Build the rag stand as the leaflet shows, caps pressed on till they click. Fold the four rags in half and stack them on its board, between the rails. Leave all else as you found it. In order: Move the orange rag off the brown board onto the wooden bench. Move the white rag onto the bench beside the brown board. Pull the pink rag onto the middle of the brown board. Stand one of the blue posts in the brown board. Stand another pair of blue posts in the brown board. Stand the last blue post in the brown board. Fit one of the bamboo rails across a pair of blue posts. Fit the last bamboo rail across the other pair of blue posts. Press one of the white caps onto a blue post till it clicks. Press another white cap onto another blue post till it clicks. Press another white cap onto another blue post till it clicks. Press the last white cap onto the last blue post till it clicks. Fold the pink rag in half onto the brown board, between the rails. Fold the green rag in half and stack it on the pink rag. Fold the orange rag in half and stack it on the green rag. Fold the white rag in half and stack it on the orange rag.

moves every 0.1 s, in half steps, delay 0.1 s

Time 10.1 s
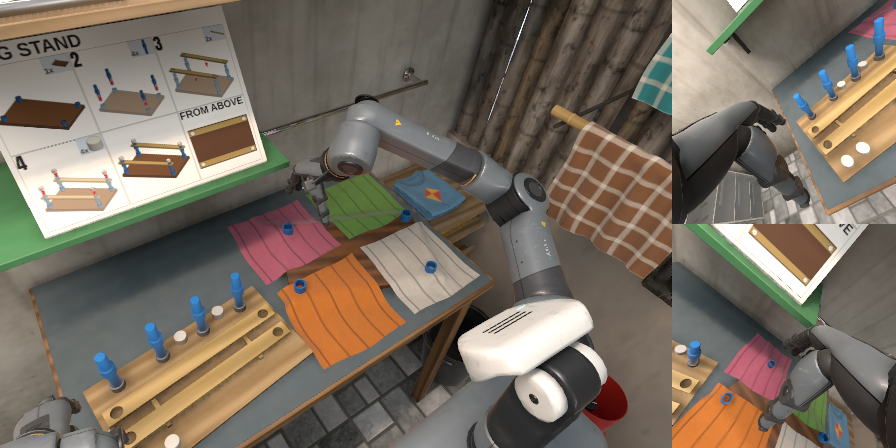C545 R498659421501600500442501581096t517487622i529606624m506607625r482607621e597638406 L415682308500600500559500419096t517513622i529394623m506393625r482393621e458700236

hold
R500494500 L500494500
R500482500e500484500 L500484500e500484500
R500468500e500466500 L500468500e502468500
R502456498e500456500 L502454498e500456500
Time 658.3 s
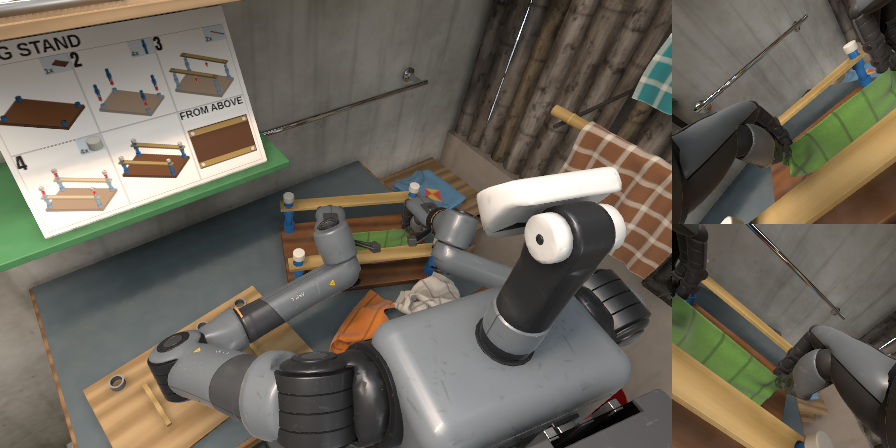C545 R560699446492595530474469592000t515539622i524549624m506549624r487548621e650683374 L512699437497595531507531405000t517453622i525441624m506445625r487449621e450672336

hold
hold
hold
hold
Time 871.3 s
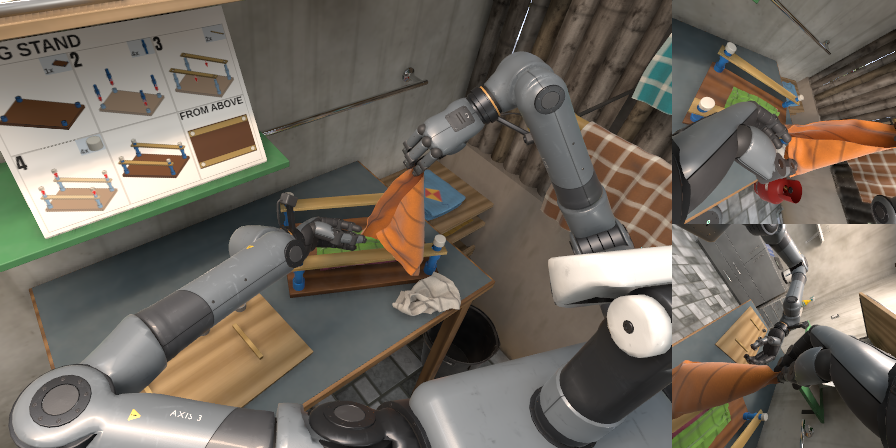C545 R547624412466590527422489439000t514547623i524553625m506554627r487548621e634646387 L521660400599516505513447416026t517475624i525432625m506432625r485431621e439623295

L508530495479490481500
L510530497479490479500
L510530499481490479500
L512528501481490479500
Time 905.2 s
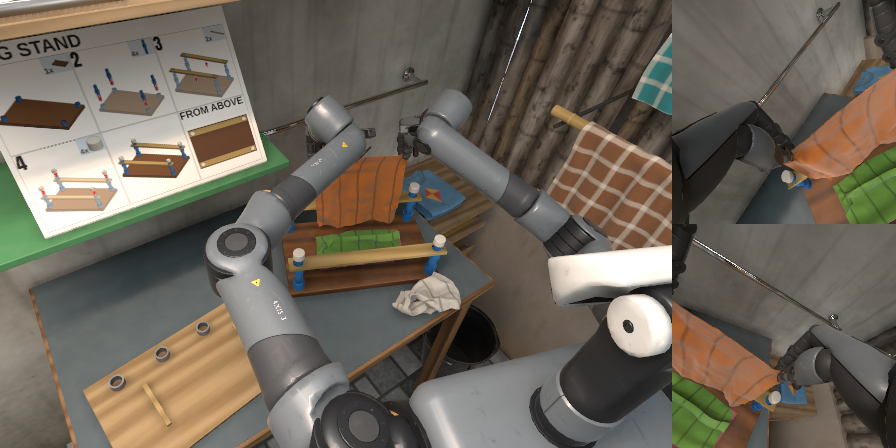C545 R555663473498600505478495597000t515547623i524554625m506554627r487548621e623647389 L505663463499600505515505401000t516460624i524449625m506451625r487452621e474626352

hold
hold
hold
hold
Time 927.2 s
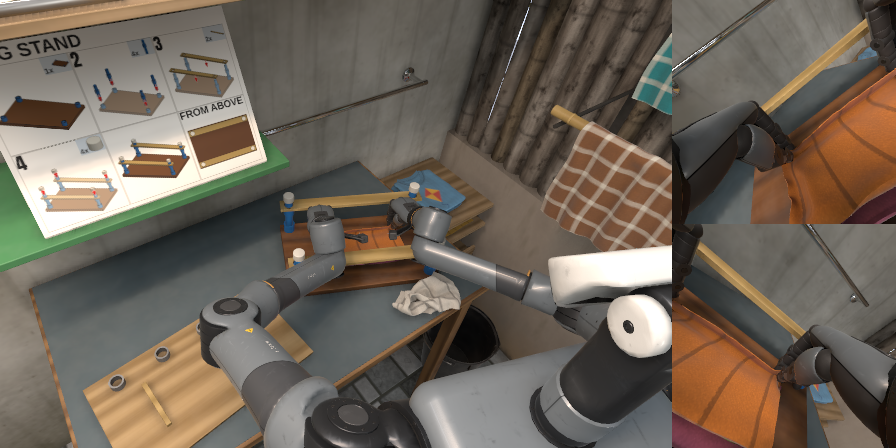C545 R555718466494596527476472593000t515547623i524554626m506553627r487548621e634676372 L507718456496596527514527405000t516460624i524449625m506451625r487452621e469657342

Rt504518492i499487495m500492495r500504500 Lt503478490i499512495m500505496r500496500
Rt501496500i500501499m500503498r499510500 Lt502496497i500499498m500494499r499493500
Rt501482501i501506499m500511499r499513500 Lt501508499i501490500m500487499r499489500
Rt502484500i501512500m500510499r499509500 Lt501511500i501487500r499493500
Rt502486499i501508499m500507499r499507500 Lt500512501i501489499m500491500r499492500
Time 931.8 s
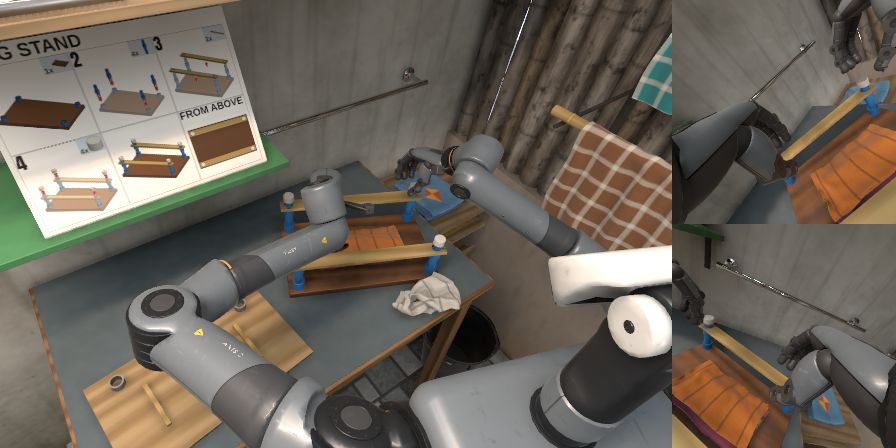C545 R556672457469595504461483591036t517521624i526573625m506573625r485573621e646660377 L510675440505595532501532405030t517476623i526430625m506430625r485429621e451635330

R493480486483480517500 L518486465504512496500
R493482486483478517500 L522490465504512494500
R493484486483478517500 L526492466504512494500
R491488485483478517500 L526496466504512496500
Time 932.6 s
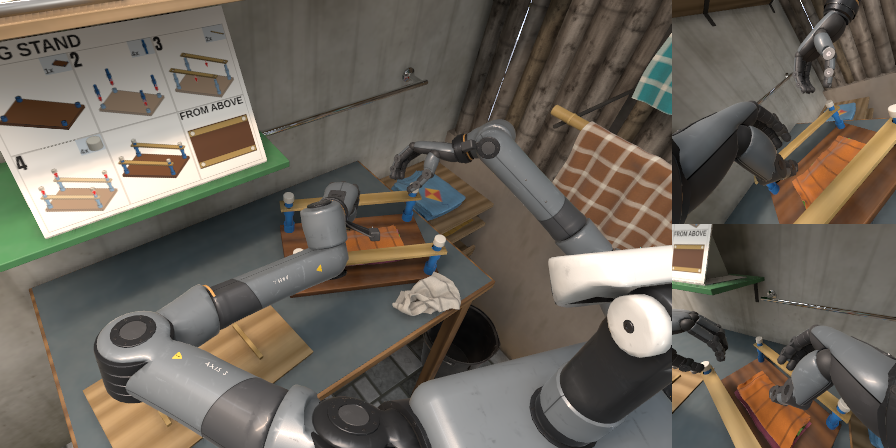C545 R551664449450580467436492577036t517521624i526573625m506573625r485573621e643659380 L520671425517591537487539409030t517476623i526430625m506430625r485429621e445635320

R489492481483478515500 L526498468504512494500
R489494481483478515500 L526498466502512496500
R487494481483478515500 L526498466502512496500
R489494481481478515500 L526498466504512496500
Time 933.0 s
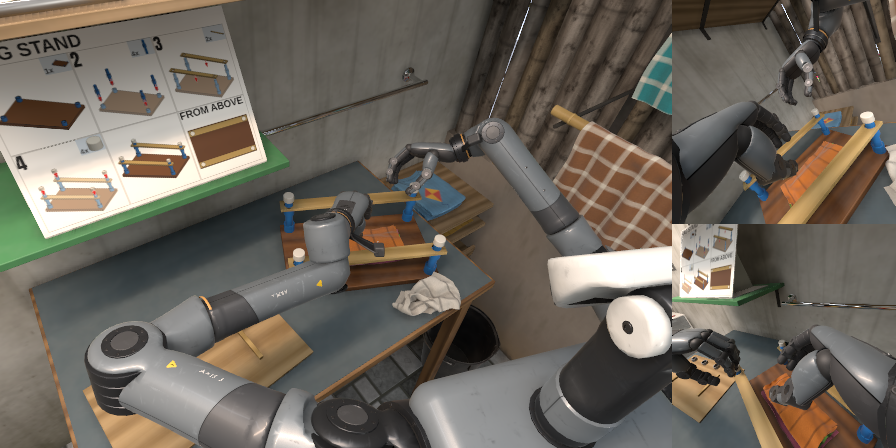C545 R549662444449569449425494566036t517521624i526573625m506573625r485573621e637659381 L526670418523590538480542412030t517476623i526430625m506430625r485429621e444636316

R489496481481478515500 L526498468504512496500
R489494483485480513500 L524498469502510496500
R491494485487484511500 L520498473502510496500
R493498488490488507500 L515498481502508498500
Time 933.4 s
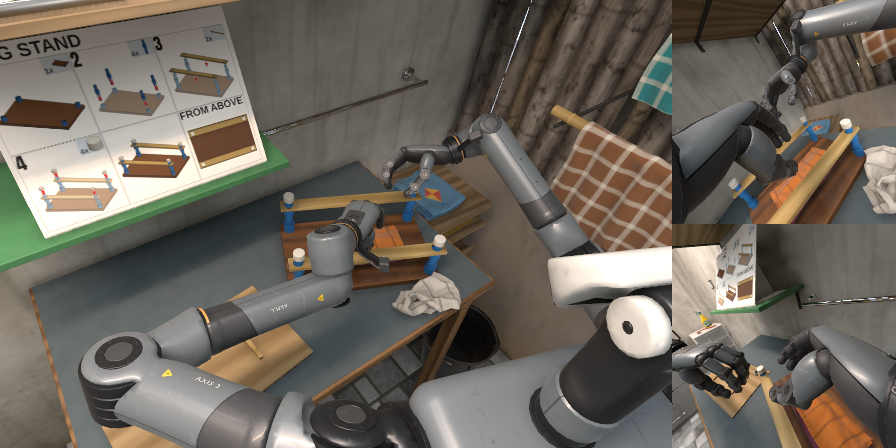C545 R546660439452555431415492553036t517521624i526573625m506573625r485573621e629659384 L533670410529588538473545415030t517476623i526430625m506430625r485429621e443638313

R495498492492490505500 L511498487502504498500
hold
L502500498
hold
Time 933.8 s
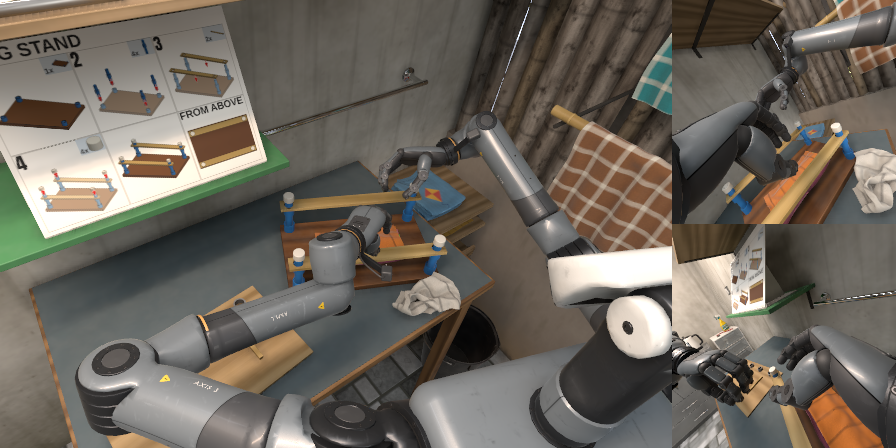C545 R545660438454549426413492548036t517521624i526573625m506573625r485573621e627658384 L534669408531587538471547416030t517476623i526430625m506430625r485429621e443639312

hold
L510510499498498502500t500502500i500498500m500498499r500498500
L520522499498492504500t500504500i500496500m500496499r500496500
L530532498496488506500e520532535
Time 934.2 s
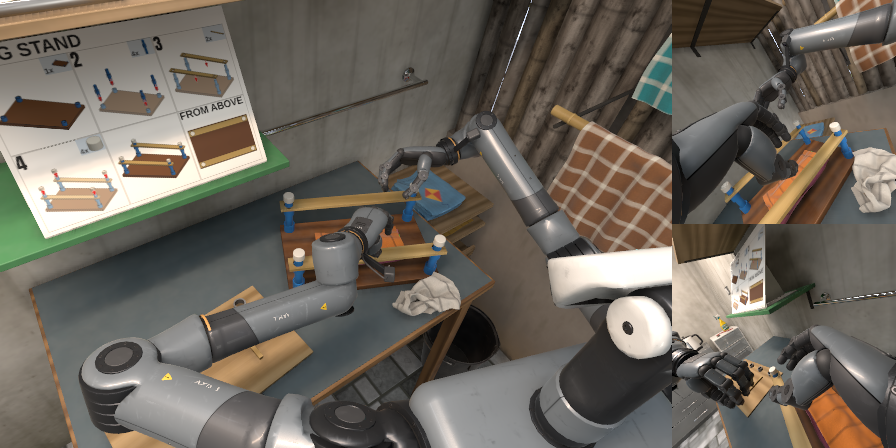C545 R545660438454550426413492548036t517521624i526573625m506573625r485573621e627658384 L537672408529588538473546415033t517478623i526428625m506428624r485428621e444641314

L540542497496484508500m500498500e525538544
L544546497496482508500
L544546497496482508500
L542548497494484508500
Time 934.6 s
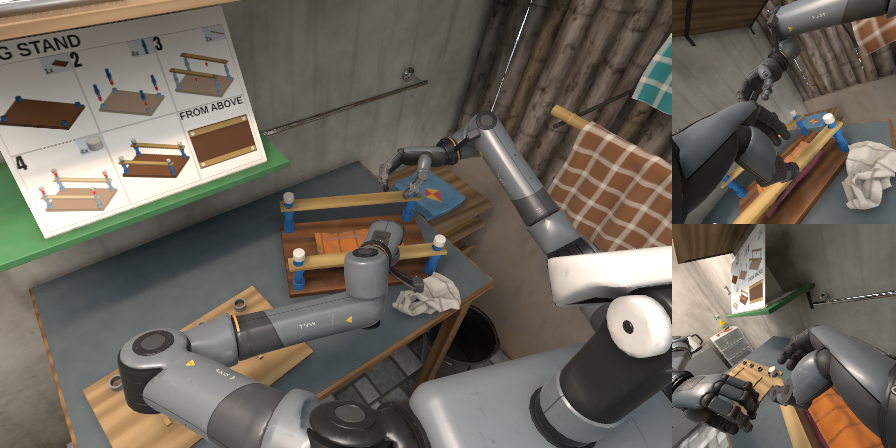C545 R545660438454550426413492549036t517521624i526573625m506573625r485573621e627658384 L544680407521590538481542411038t517480623i526426625m506426624r485426621e449648322

L540548497494484508500
L538550498492484507500
L538550500492486507500e550530541
L536552502490486507500e550526537
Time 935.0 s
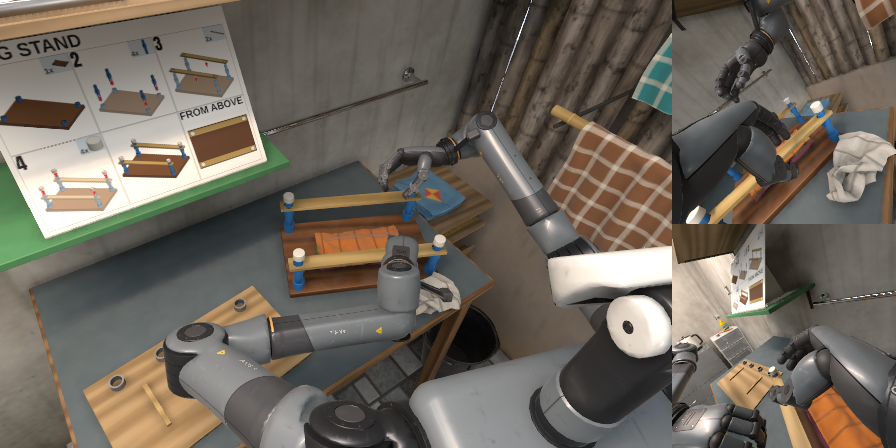C545 R545660438454550426413492548036t517521624i526573625m506573625r485573621e627658384 L553691407511593534490536407038t517480623i526426625m506426624r485426621e459658331

L532552504490488507500e548524531
L530554504488488505500e548524527
L528554504488488505500e547524523
L526556506490490505500e545522519
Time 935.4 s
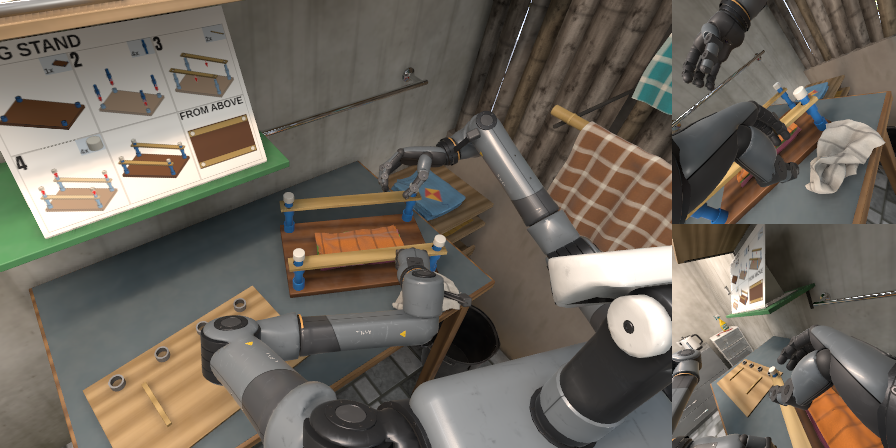C545 R545660438454550426413492549036t517521624i526573625m506573625r485573621e627658384 L559703408504596527497527404038t517480623i526426625m506426624r485426621e469663339

L524558507492492503500e539522512
L515558509494494504500e532522506
L509558509496496502500e524520501
L503554508e516516497
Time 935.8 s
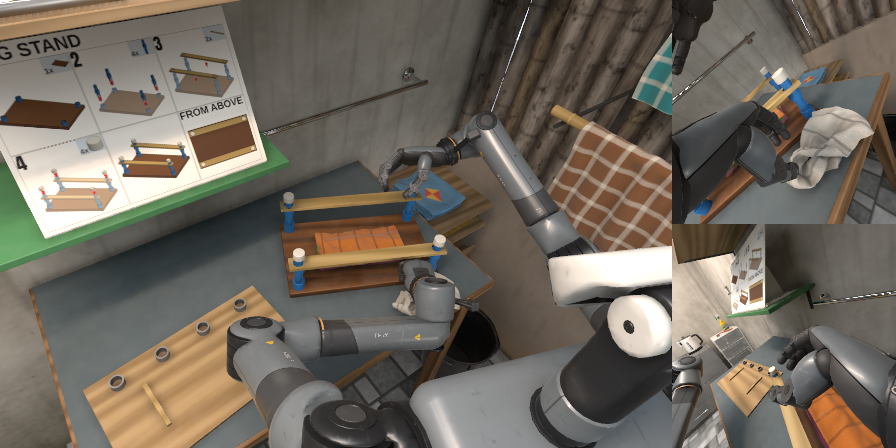C545 R546660438454549426413492548036t517521624i526573625m506573625r485573621e627658384 L563715409499598521502521402038t517480623i526426625m506426624r485426621e478668342

L501546508e510514495
L500536506
L500524504
L500512502
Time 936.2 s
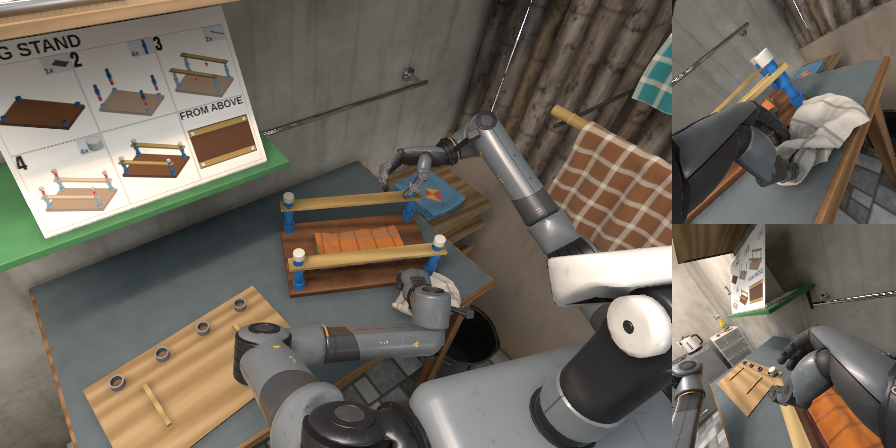C545 R545660438454550426413492549036t517521624i526573625m506573625r485573621e627658384 L564725411500598521502521402038t517480623i526426625m506426624r485426621e481671341

hold
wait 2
Lt500495500i499505500m500504500r500505500
hold
Lt500495500i499506500m500504500r500505500
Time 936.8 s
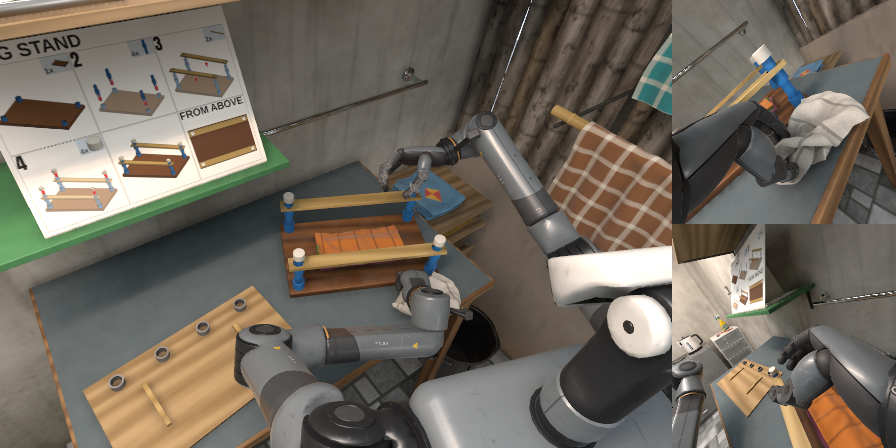C545 R545660438454549426413492549036t517521624i526573625m506573625r485573621e627658384 L564726411500598521502521402036t517479623i526427625m506427624r485427621e481672341

Lt500496500i499506500m500504500r500505500
Lt500497500i499506500m500504500r500505500
Lt500497500i499506500m500504500r500505500
Lt500496500i499506499m500504500r500505500
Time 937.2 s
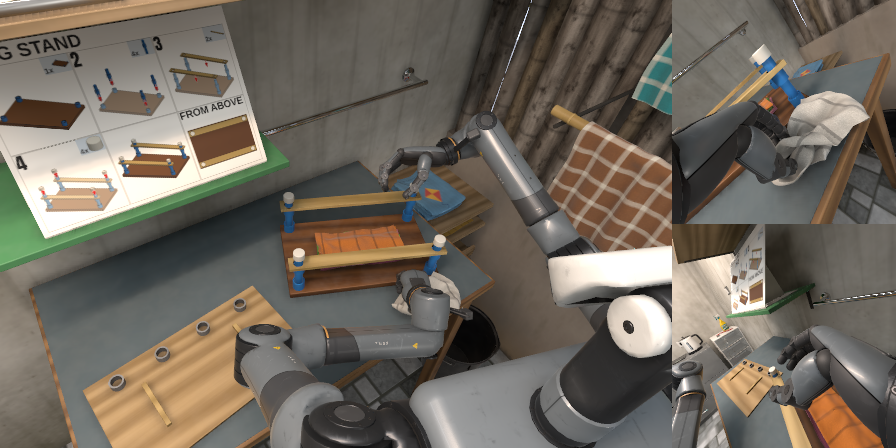C545 R545660438454549426413492548036t517521624i526573625m506573625r485573621e627658384 L564726411500598521502521402023t517474623i525435625m506432624r486434621e481672341

Li499506499m500504500r500505500
Lt500496500i499505500m500504500r500505500
Lt500496500i500504500m500504500r500505500
Lt500496500i500504500m500504500r500505500
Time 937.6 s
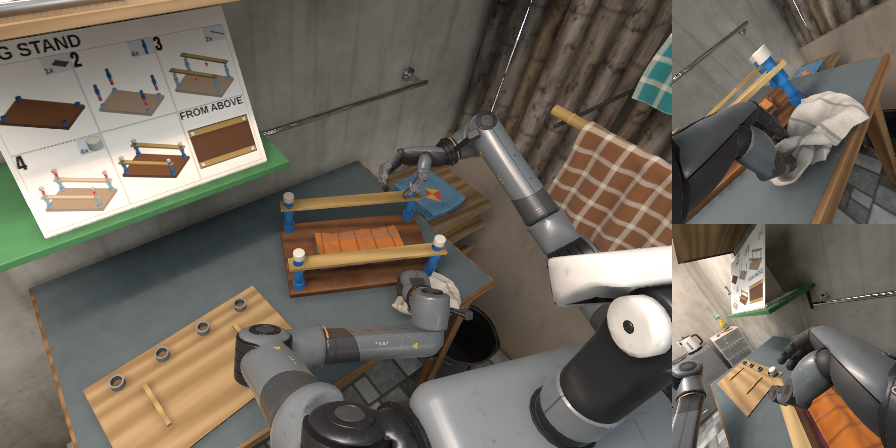C545 R545660438454549426413492548036t517521624i526573625m506573625r485573621e627658384 L564726411500598521502521402014t517470624i524442624m506437624r486440621e481672341

Lt500495500i500505500m500504500r500505500
Lt500495500i500505500m500504500r500505500
Lt500495500i499505500m500505500r500505500
Lt500495500i500506499m500505500r500506500
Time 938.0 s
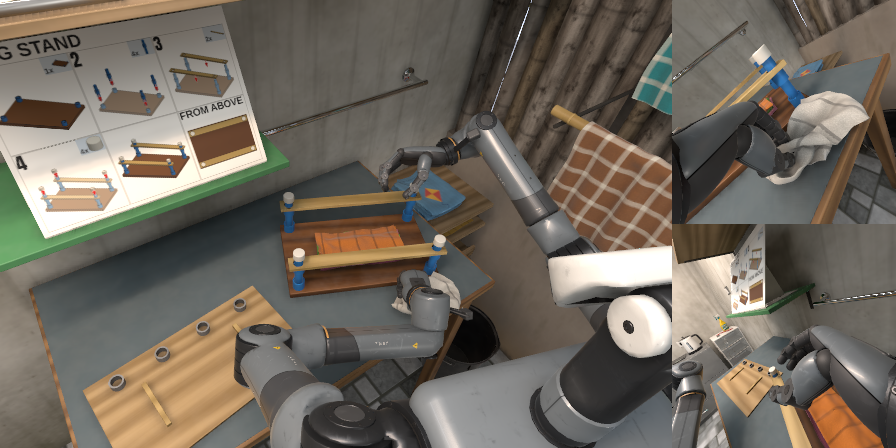C545 R545660438454549426413492549036t517521624i526573625m506573625r485573621e627658384 L564726411500598521502521402004t517465624i524447625m506442624r487446621e481672341

Lt500494500m500505500
Lt500493500m500505500r500503500
Lt500497499i500502499m500505500
Lt501491498i500504499m500502499
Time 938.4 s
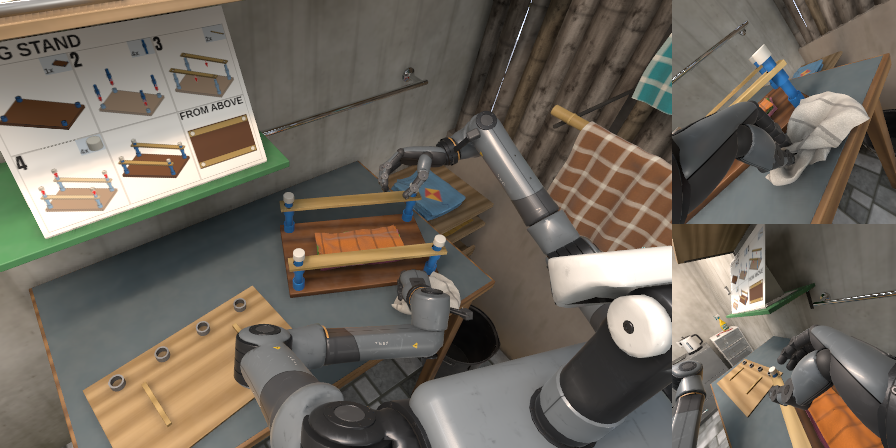C545 R545660438454549426413492549036t517521624i526573625m506573625r485573621e627658384 L564726411500598521502521402000t516463625i524449625m506447625r487452621e481672341

Lt502478493i499511496m500505497
Lt504467487i499517493m500508496
Lt505464483i498520490m500510494
hold
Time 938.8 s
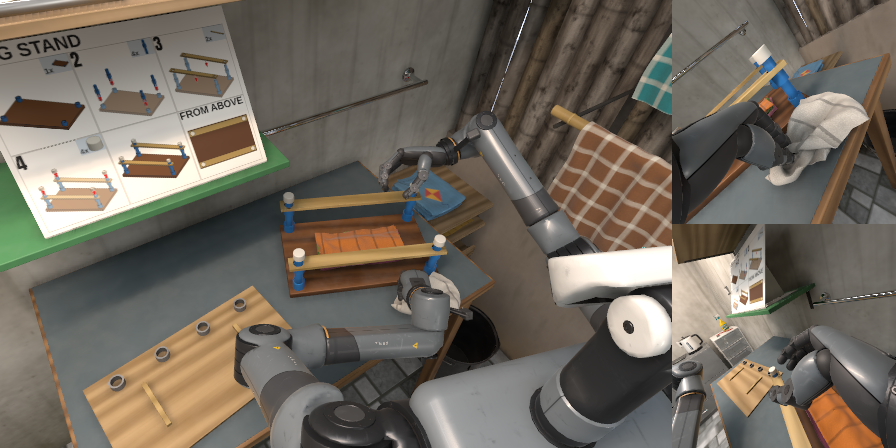C545 R545660438454549426413492549036t517521624i526573625m506573625r485573621e627658384 L564726411500598521502521402000t516462625i524449625m506448625r487452621e481672341

Lm500511494
Li498521490
Lt505466484
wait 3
L498488500
L498476498502500500500
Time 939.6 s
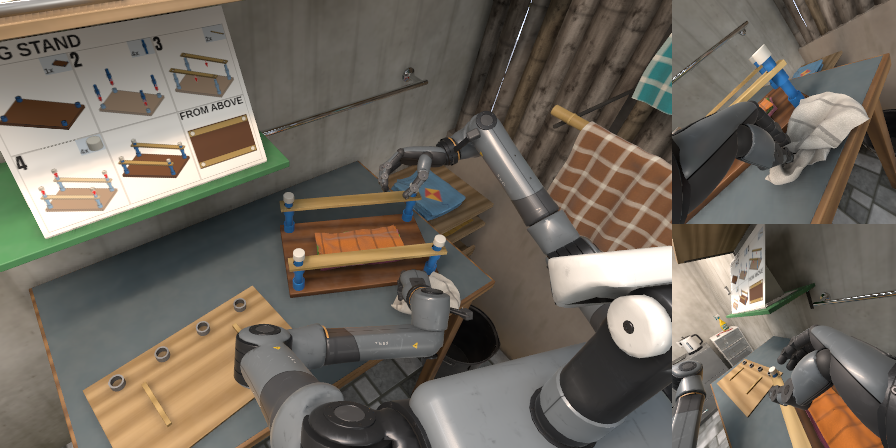C545 R545660438454549426413492549036t517521624i526573625m506573625r485573621e627658384 L564726411500598521502521402000t516461625i524448625m506447625r487452621e481672341

L496462494
L497452492502502500500e484482505
L495448492502502500500e484478507
L495446492504502500500e486480505
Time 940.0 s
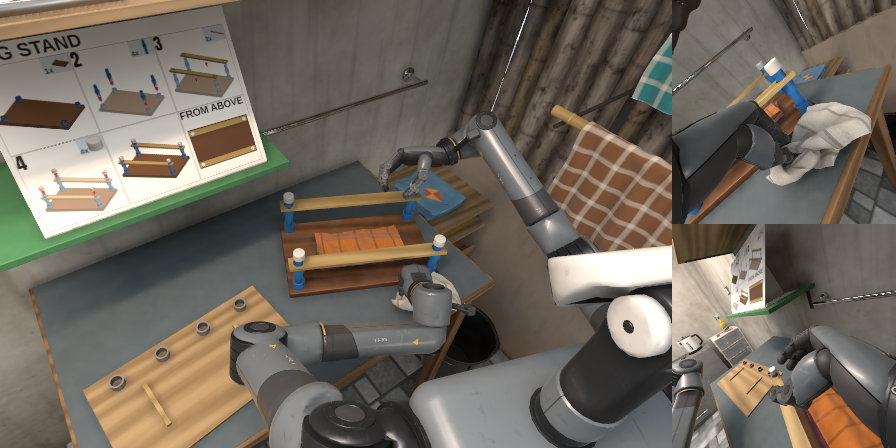C545 R545660438454549426413492549036t517521624i526573625m506573625r485573621e627658384 L563718410500598522502522402000t516461625i524448625m506447625r487452621e479670341

L495446492504502500500
L495446492
L495448492502502500500
L491448491504504500500
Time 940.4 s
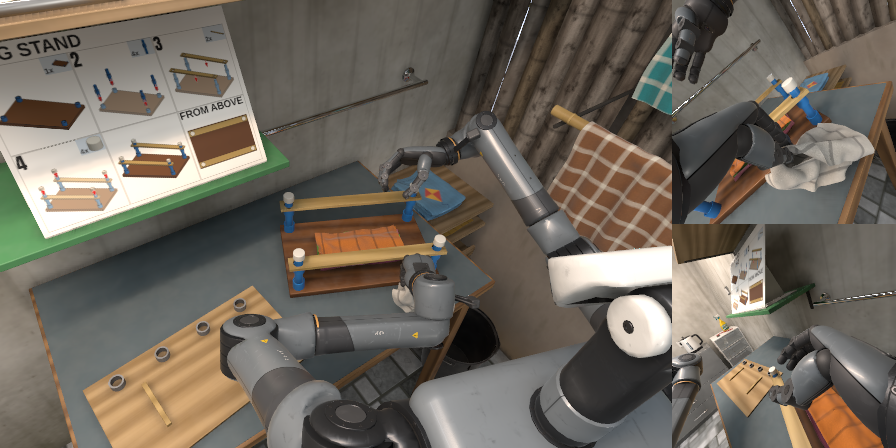C545 R545660438454549426413492549036t517521624i526573625m506573625r485573621e627658384 L562706408500597524501524403000t516461625i524448625m506447625r487452621e476666342

L489448491506504500500e480478499
L486448493506504498500e478476499
L484450493504504498500e476480495
L483450491504504498500e475482490
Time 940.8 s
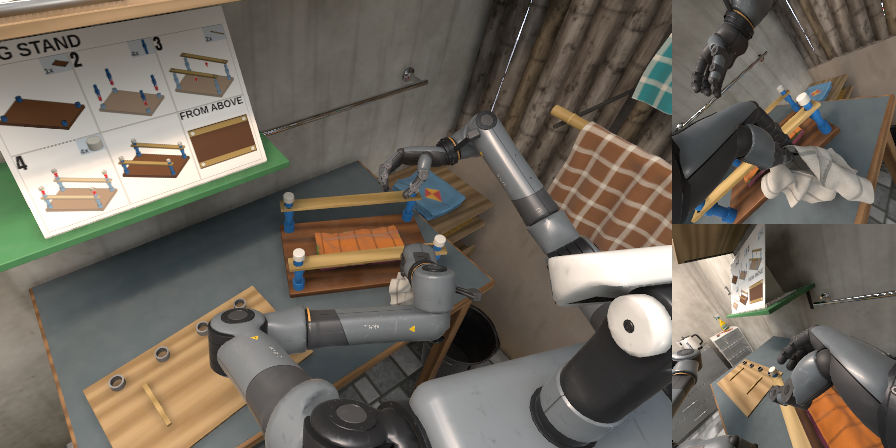C545 R545660438454549426413492549036t517521624i526573625m506573625r485573621e627658384 L560695407501596528498528404000t516461625i524448625m506447625r487452621e471662341

L483450491506504496500e473480488
L480450493506506496500e471480486
L480450493506506496500e471480486
L481450491506504496500e473480486
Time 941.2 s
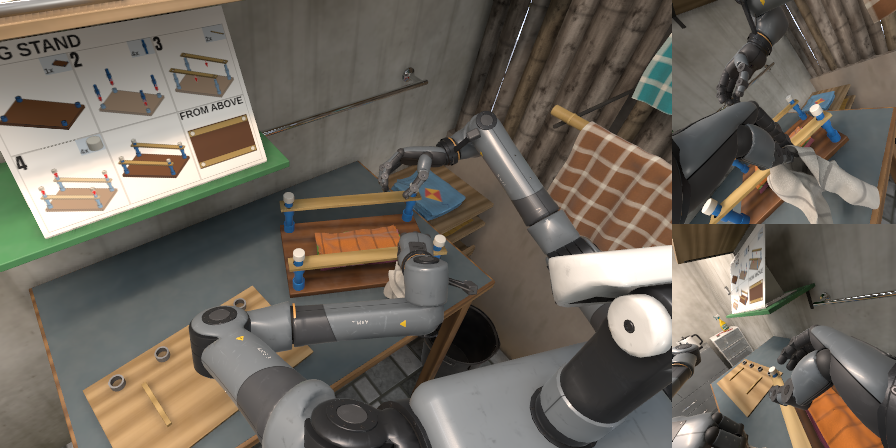C545 R545660438454549426413492549036t517521624i526573625m506573625r485573621e627658384 L556684405505595532495532405000t516461625i524448625m506447625r487452621e465657339

L481450491506504498500e475478486
L480452493506506498500
L480450493506506496500
L480452495504504498500
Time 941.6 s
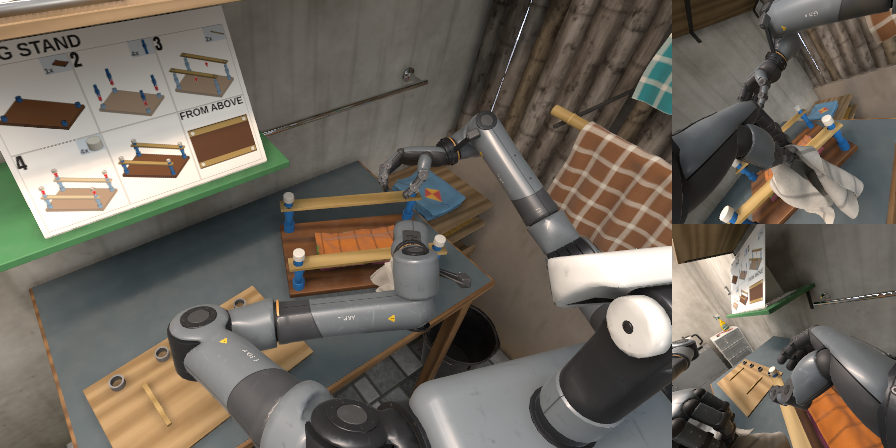C545 R545660438454549426413492548036t517521624i526573625m506573625r485573621e627658384 L551673404508593536492537407000t516461625i524448625m506447625r487452621e460653335

L480452497504504500500
L480450497504506500500
L478450499504506500500e477466483
L478454501
